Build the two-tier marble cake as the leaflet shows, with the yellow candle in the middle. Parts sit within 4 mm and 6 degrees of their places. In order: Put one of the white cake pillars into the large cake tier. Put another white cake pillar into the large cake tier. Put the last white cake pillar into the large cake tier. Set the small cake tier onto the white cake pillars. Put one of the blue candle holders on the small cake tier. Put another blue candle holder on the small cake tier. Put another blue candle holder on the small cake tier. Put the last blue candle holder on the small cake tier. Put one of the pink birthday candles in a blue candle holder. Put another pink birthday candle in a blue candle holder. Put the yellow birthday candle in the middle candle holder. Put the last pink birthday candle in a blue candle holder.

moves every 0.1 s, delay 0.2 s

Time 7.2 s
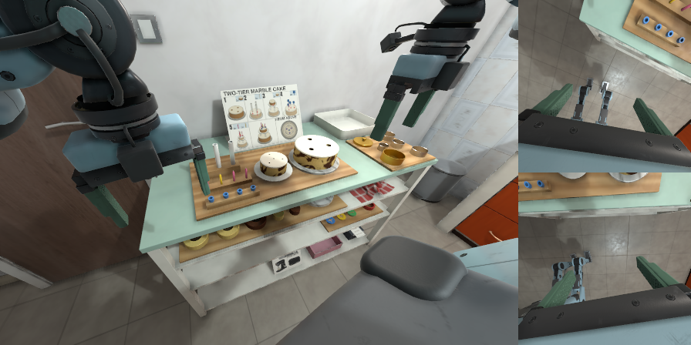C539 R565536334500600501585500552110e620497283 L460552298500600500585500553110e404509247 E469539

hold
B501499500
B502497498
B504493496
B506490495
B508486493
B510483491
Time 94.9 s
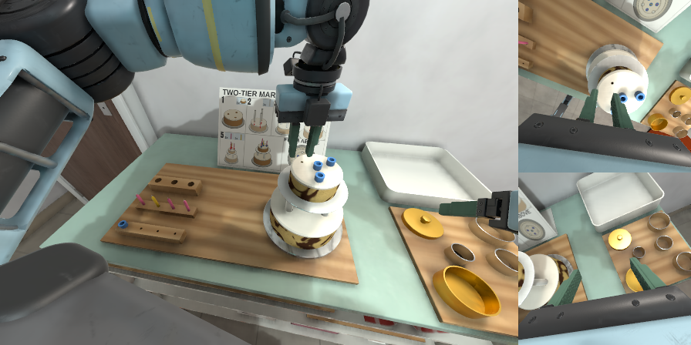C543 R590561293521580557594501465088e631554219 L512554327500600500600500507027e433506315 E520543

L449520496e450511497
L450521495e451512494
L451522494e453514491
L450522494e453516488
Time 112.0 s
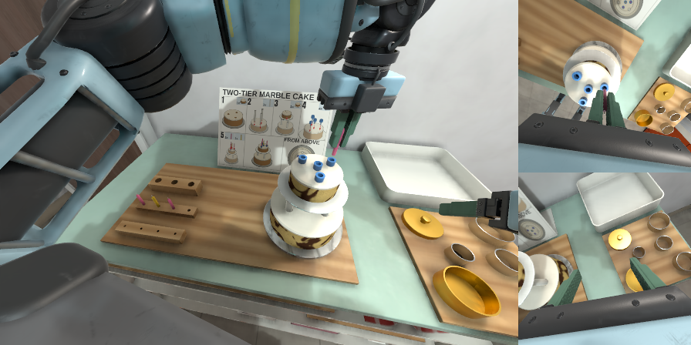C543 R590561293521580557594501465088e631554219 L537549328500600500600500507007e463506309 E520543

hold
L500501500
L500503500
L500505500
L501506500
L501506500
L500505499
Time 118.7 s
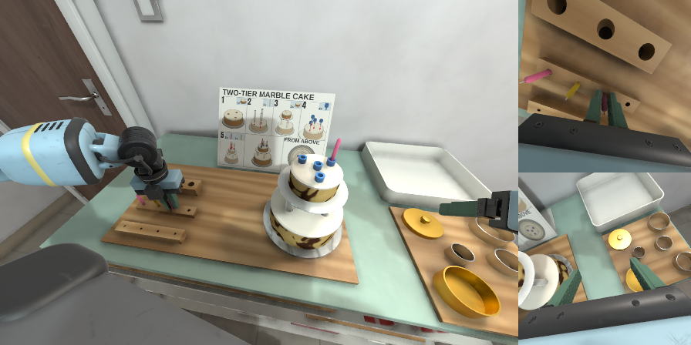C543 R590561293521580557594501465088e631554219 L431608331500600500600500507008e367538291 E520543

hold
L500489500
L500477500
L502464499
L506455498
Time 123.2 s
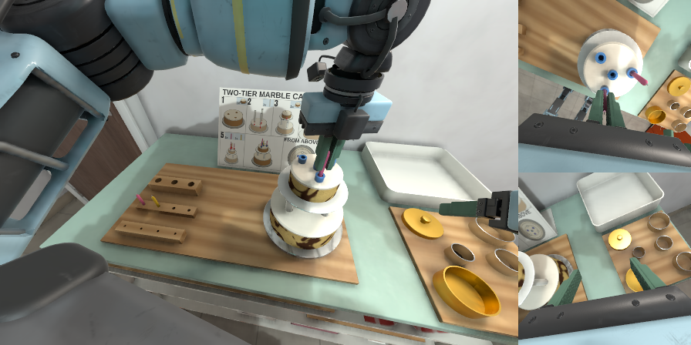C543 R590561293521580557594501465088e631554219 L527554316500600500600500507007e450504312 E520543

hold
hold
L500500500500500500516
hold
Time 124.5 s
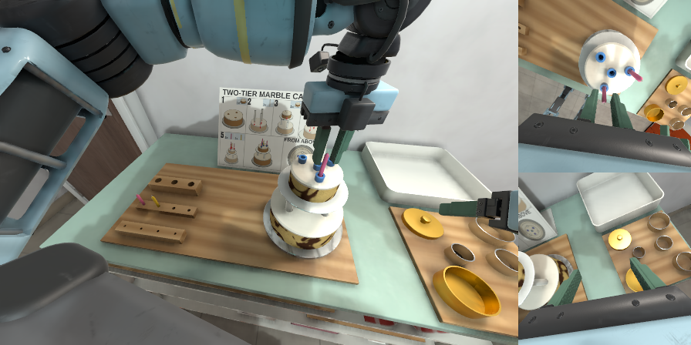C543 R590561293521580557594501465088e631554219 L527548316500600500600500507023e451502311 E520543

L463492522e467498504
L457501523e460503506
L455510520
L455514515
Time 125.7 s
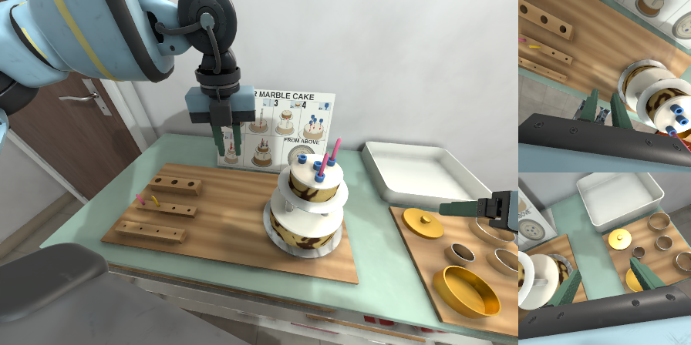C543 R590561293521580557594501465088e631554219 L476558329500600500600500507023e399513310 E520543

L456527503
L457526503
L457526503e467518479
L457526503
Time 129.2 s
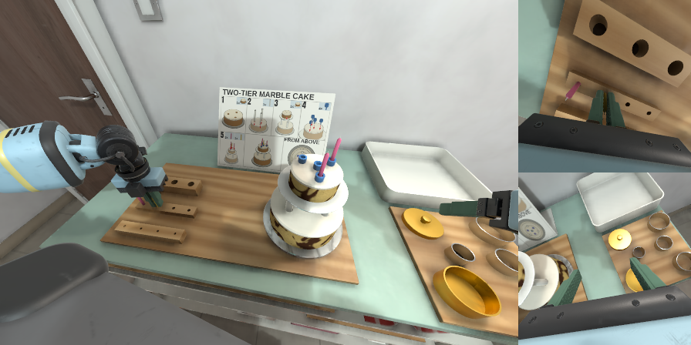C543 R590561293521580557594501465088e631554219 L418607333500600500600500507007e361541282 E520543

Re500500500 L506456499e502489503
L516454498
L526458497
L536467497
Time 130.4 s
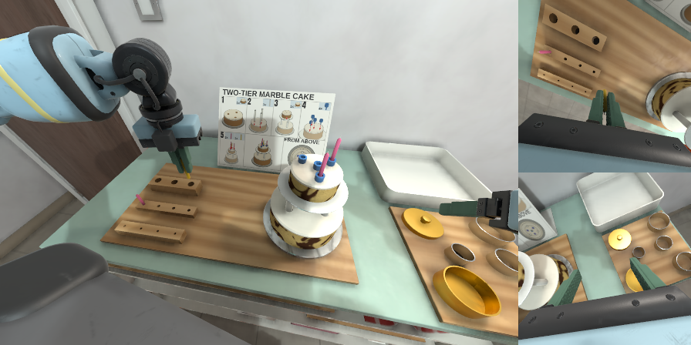C543 R590561293521580557594500465088e631554219 L457567330500600500600500507007e387519306 E520543

L547478496e542479513
L547479496
L547479496
L547480496
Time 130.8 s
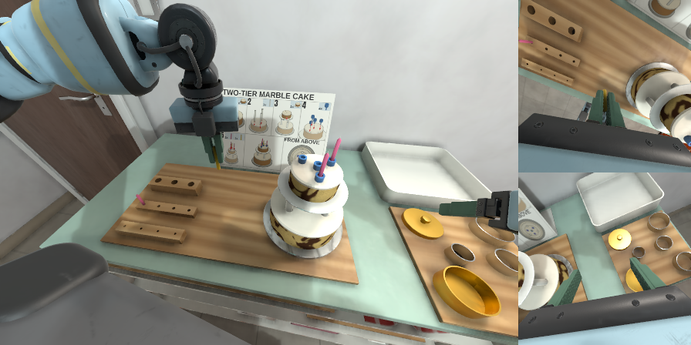C543 R590561293521580557594500465088e631554219 L478558328500600500600500507007e406510312 E520543

L548481496e546485503
L549486496e548487501
L550491496e549491499
L551498496e550496498
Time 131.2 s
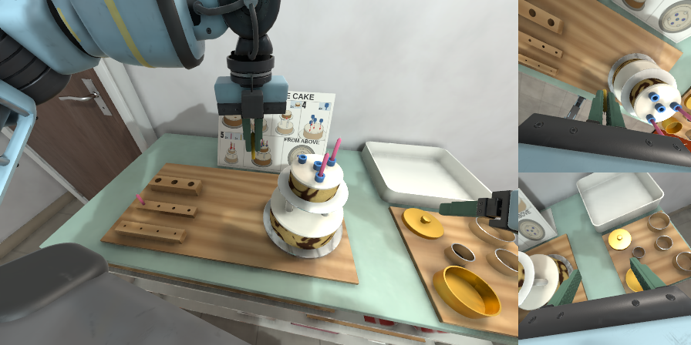C543 R590561293521580557594500465088e631554219 L499549327500600500600500507007e427504314 E520543

L550501496e549499496
L543503497e542501495
L533504498
L521503499
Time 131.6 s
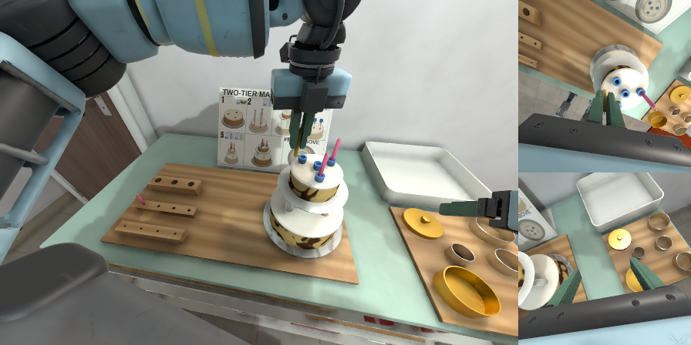C543 R590561293521580557594500465088e631554219 L518548325500600500600500507007e443503313 E520543

L510501499
L503500500
hold
hold
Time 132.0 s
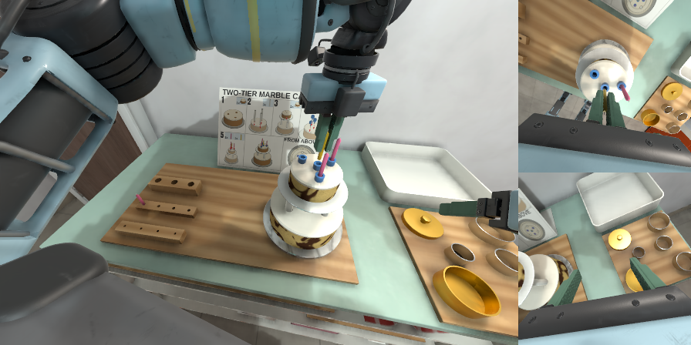C543 R590561293521580557594501465088e631554219 L528549325500600500600500507007e453504311 E520543

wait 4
L500501500
L500503500
L500505500
L500505500
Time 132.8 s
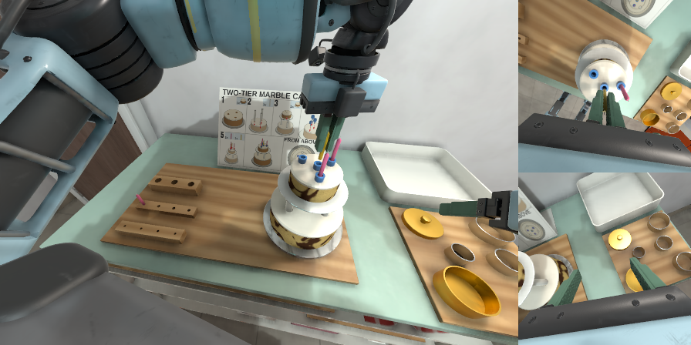C543 R590561293521580557594501465088e631554219 L528549325500600500600500507007e453504312 E520543

L500505500
L500506500
L501506500
L501506500
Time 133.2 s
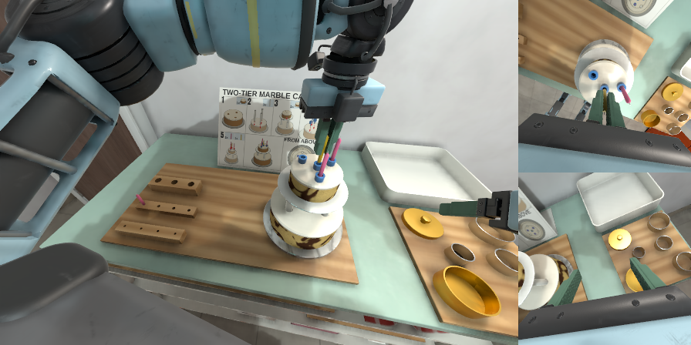C543 R590561293521580557594501465088e631554219 L528552325500600500600500507007e453505312 E520543

L500505500
L499505500
L500504500
hold
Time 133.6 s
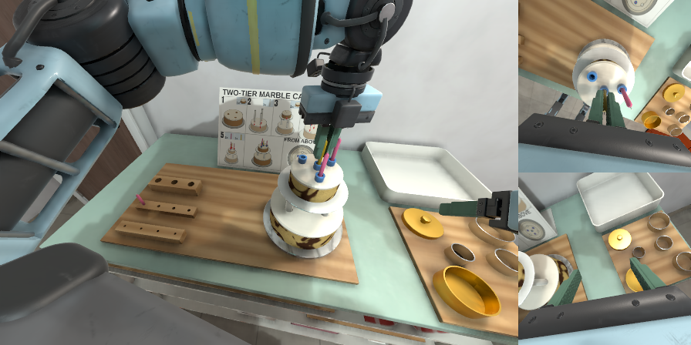C543 R590561293521580557594501465088e631554219 L528554325500600500600500507007e453506313 E520543

hold
L500500500
hold
L500500500499500500516
hold
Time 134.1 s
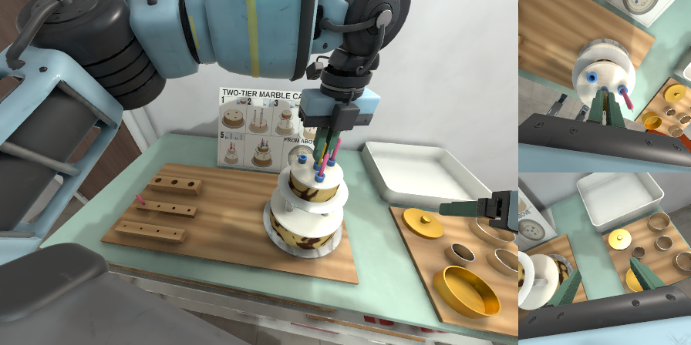C543 R590561293521580557594501465088e631554219 L529555325500600500600500507007e453507313 E520543

L500500500500500500500
hold
L500495500
L500487500
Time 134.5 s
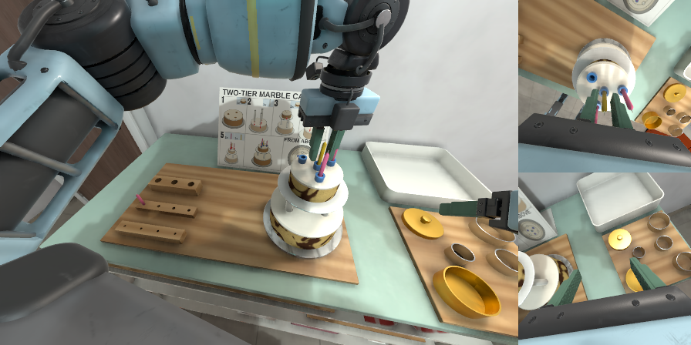C543 R590561293521580557594501465088e631554219 L529555325500600500600500507023e453507313 E520543

L500477499
L500469499
L490470501
L474478504e478488499
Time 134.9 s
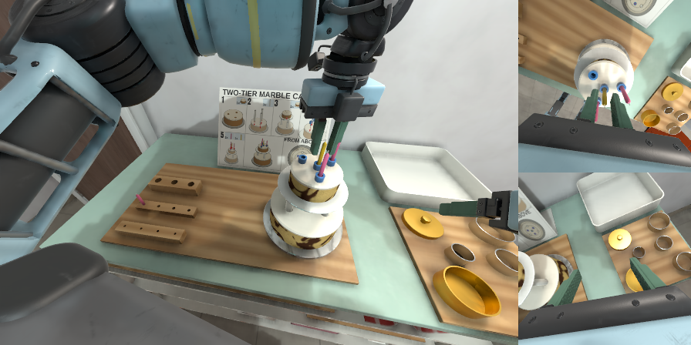C543 R590561293521580557594501465088e631554219 L529549325500600500600500507023e453505312 E520543

L460488507e462492503
L450497507e452498506
L448507506e448505507
L449515506e450510506
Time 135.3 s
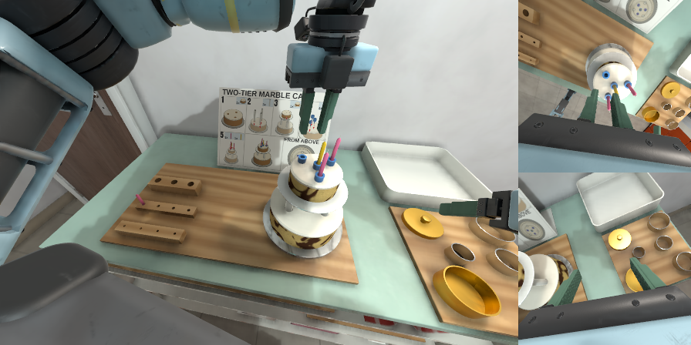C543 R590561293521580557594501465088e631554219 L516539327500600500600500507023e439500312 E520543

L451521505e450513503
L451524504e451515500
L452525504e453517498
L452525504e454519495
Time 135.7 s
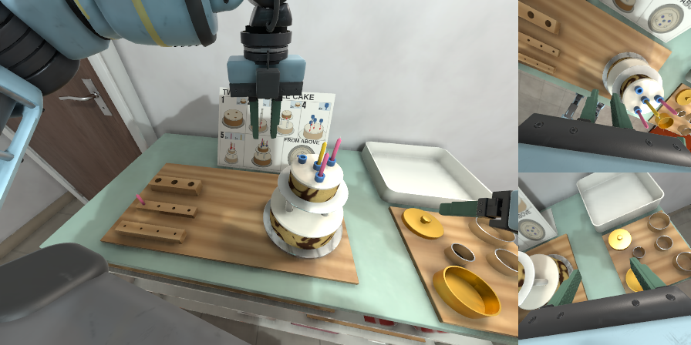C543 R590561293521580557594501465088e631554219 L494546329500600500600500507023e417505313 E520543

L453526504e456519492
L453526504
L452525503
L452526503
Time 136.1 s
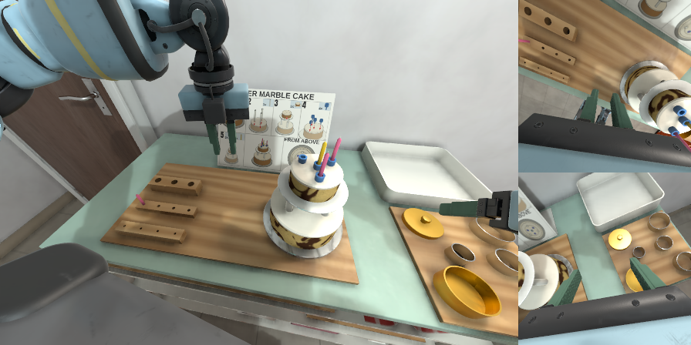C543 R590561293521580557594501465088e631554219 L476556330500600500600500507023e402512311 E520543

L452526504
L453525504e464520478
L453525504e465520475
L452525504e467521473
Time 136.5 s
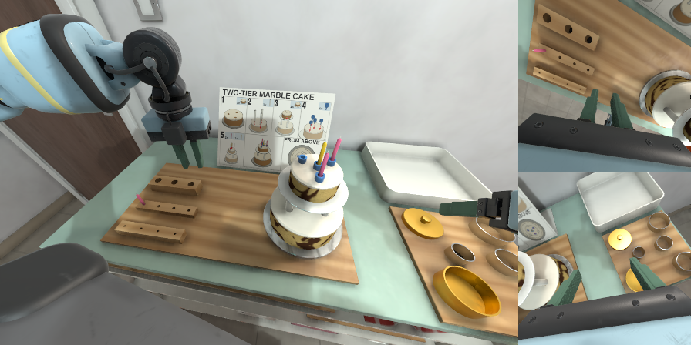C543 R590561293521580557594501465088e632554219 L452569331500600499600500507023e379524301 E520543

L452526503e469521471
L452526503
L453525504
L453525504
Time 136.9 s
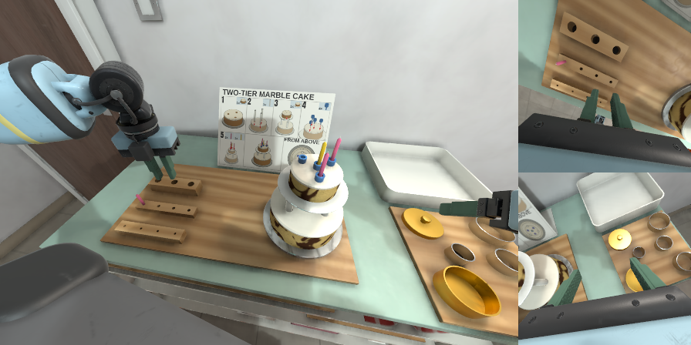C543 R590561293521580557594501465088e631554219 L434579333501600499600500507023e369531292 E520543

L457523504
L463520503
L473514502501500501500
L485508501
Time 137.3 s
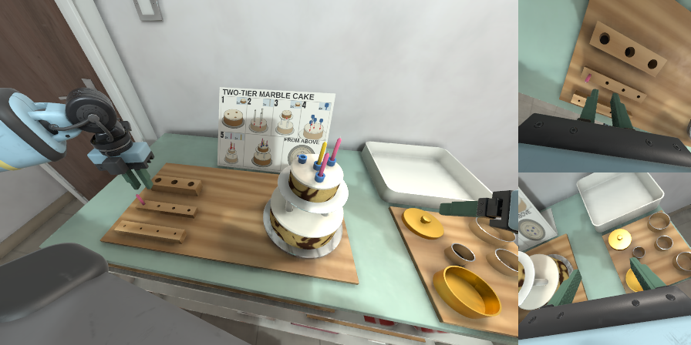C543 R590561293521580557594501465088e632554219 L414589334501600499600499507023e360539280 E520543

L494503500
L498501500
hold
hold
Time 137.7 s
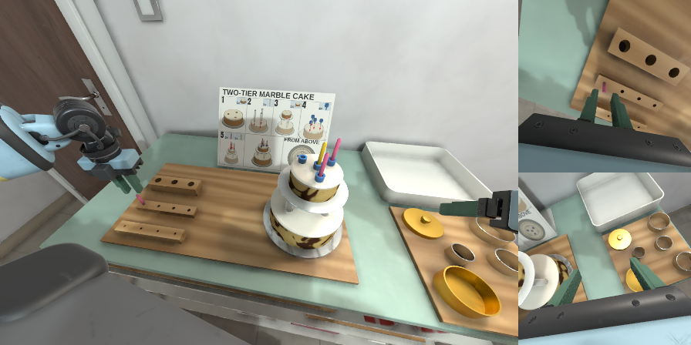C543 R590561293521580557594501465088e631554219 L406594334500600500600500506023e357541275 E520543

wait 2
L500509500
L501520500
L501527500
L500528500
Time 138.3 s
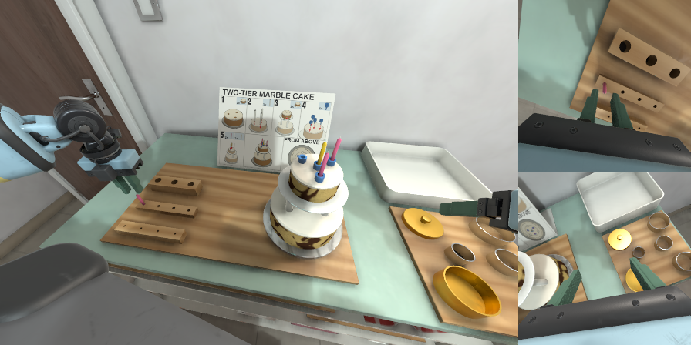C543 R590561293521580557594501465088e631554219 L406595334500600500600500506023e357541275 E520543

L500521500
L500512500
L500505500
hold
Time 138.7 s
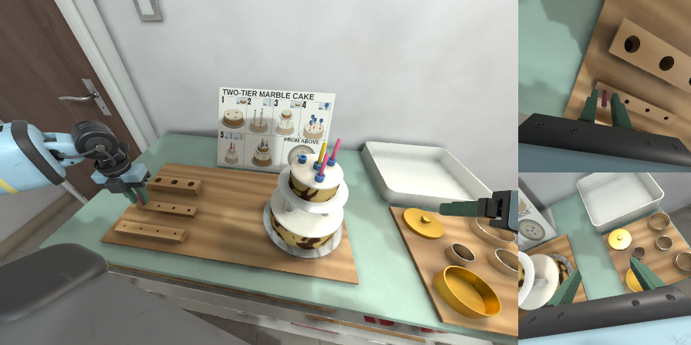C543 R590561293521580557594501465088e631554219 L406607334500600500600500506023e358542275 E520543

L500500500
L500500500500500500483
hold
hold
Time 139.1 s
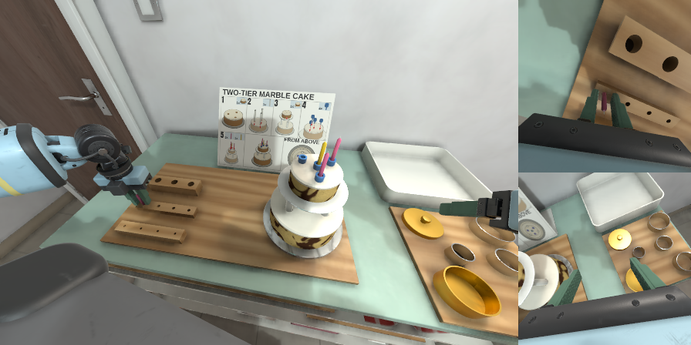C543 R590561293521580557594501465088e631554219 L406607334500600500600500507023e358542275 E520543

hold
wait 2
L500488500
L500476500
L502463500
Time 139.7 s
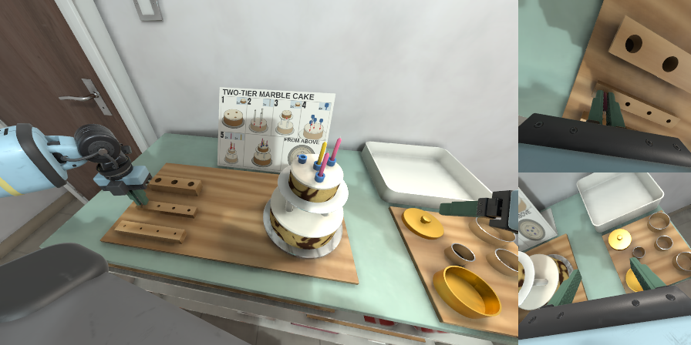C543 R590561293521580557594501465088e631554219 L406607334500600500600500506007e358542275 E520543

L507454500
L518453499
L529458498
Re500501500 L540467498e516481526
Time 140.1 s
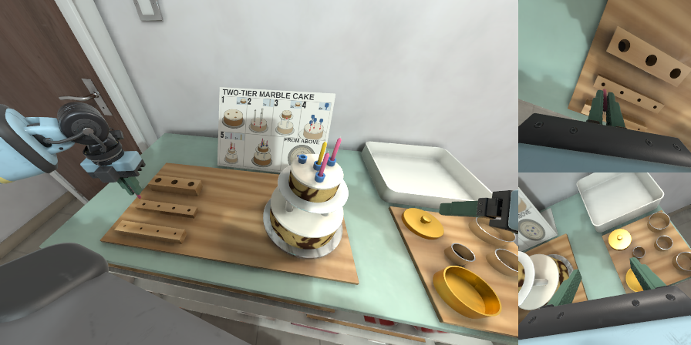C543 R590561293521580557594501465088e632554219 L408590334500600500600500507007e358540277 E520543

L546474498
L548477499
L549480498
L549480498
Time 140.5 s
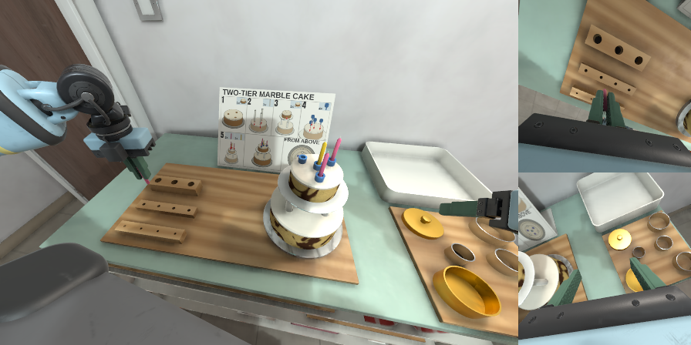C543 R590561293521580557594501465088e631554219 L426576334499600500600501507007e367532290 E520543

L549479498e532477527
L549479498e534474524
L549479498
L549479498
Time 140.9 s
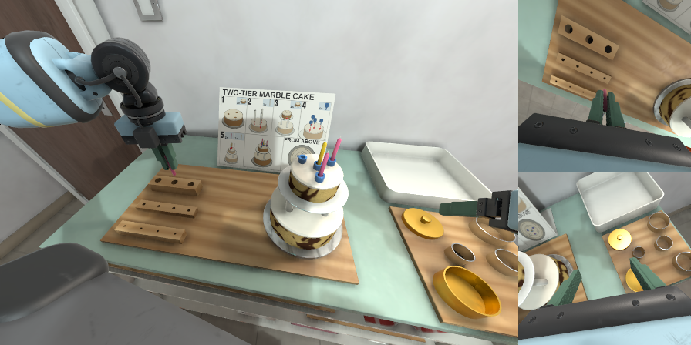C543 R590561293521580557594500465088e631554219 L447567333499600500600501507007e381522302 E520543

L549479498
L549479498
L549479497e543480512
L549480497500500499500e544480509
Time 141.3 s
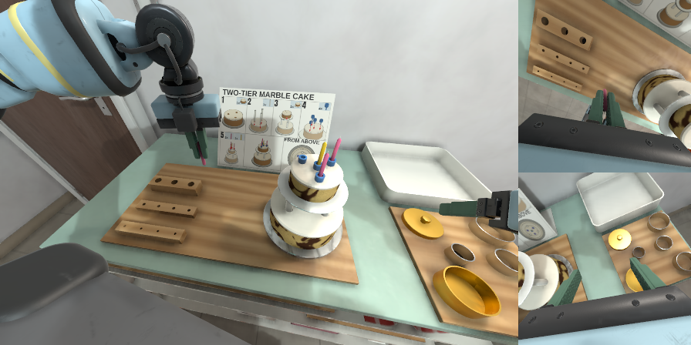C543 R590561293521580557594500465088e631554219 L469558332499600500600501507007e399513311 E520543

L549481498e546483507
L551485498e548488506
L552490498e550491504
L553497498e551494502
